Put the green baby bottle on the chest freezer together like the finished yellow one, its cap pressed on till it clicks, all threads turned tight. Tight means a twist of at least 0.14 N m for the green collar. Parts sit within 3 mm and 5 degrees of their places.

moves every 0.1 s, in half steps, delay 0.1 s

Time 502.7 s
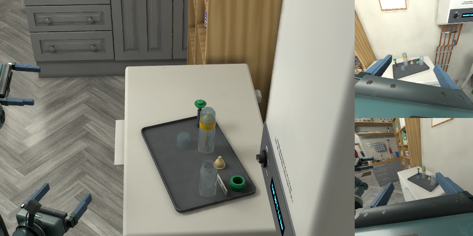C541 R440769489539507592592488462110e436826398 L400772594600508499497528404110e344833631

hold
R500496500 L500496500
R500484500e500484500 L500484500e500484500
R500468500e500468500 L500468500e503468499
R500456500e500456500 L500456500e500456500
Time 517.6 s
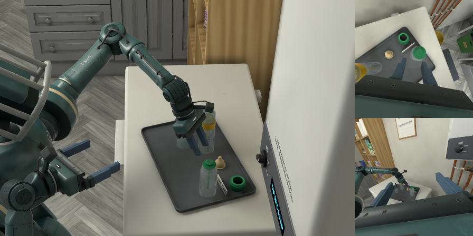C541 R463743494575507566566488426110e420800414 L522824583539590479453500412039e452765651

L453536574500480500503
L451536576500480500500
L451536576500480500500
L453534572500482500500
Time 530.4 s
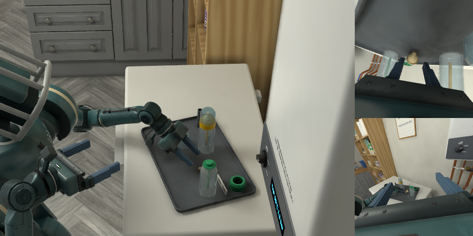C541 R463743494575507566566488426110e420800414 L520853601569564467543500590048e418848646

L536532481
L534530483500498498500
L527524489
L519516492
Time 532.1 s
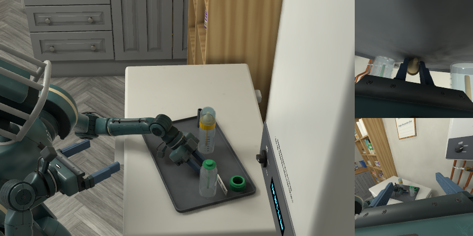C541 R463743494575507566566488426110e420800414 L529862597570564468542500591027e425851640

hold
L500502500500500500503
hold
hold
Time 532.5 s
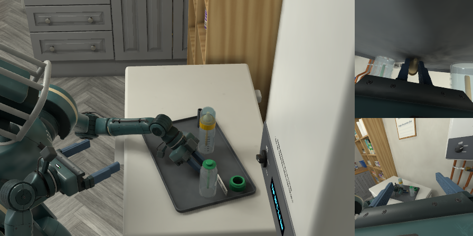C541 R463743494575507566566488426110e420800414 L529862597570564468542500591026e425851640

L500500500500500500497
hold
L500500500500500500509
L500500500500500500497
L500500500500500500496
L500500500500500500509
L500500500500500500509
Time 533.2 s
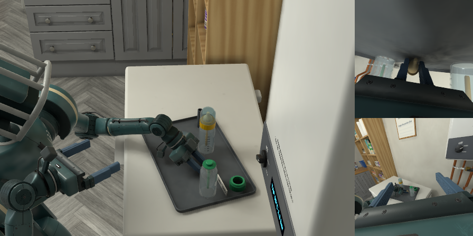C541 R463743494575507566566488426110e420800414 L529862597570564468542500591025e425851640

L500500500500500500509
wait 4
L500478500508506501500
L500454502518512502500
L500442502530518501500
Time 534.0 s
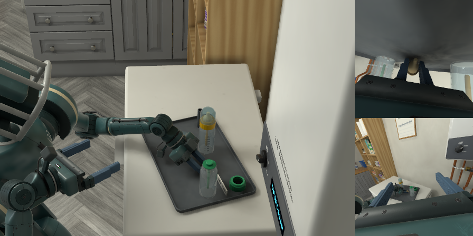C541 R463743494575507566566488426110e420800414 L529860597569565468544498590026e426850641

L498440504542526498500
L498444504548530499500
L498450504548530499500
L498454502546530498500
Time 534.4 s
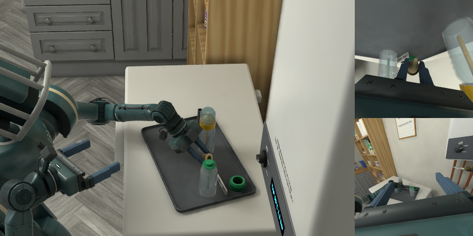C541 R463743494575507566566488426110e420800414 L529848597565573476559473576026e436839648

L496458500546530498500
L496462498546530500500
L494466495548530501500
L493470493548530499500
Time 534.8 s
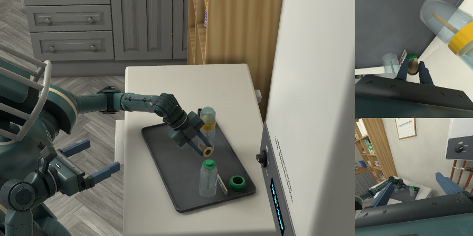C541 R463743494575507566566488426110e420800414 L528838597561578489573450546026e446829650

L493472491546530498500
L491474489546530498500
L491474487546530498500
L490478483548530499500
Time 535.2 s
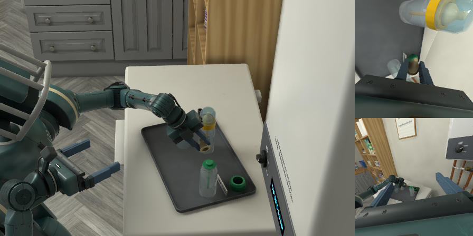C541 R463743494575507566566488426110e420800414 L526832595561579503579439507026e453823648

L490480481548530499500
L488482479546530498500
L486482477546530498500
L485484472546530498500
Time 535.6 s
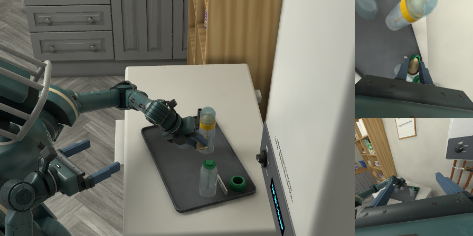C541 R463743494575507566566488426110e420800414 L524827591565574517575442467026e460819644

L485488470548528499500
L483490466548530499500
L480490462546530498500e529476473
L478490456546530498500e534444479
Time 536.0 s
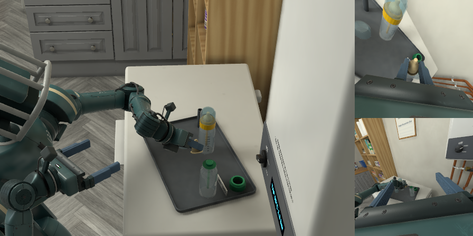C541 R463743494575507566566488426110e420800414 L521825586570566526564457436026e466816638

L477492452546530498500e538412480
L473492447544530500500e541388468
Re504502502 L473492447542526502500e539386451
L474494453528516501500e529404445
